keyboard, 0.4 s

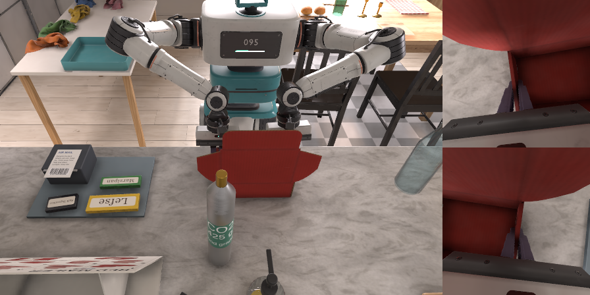R 1 747 630, 1 96 -28, -100 0 -2, 9. L 226 737 644, 10 96 -26, -100 10 -2, 12. Base. Camera 776, 1 70 71, 100 -2 0

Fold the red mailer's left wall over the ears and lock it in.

R> a2 r4 s2 k1 x4 L> r3 j3 x11
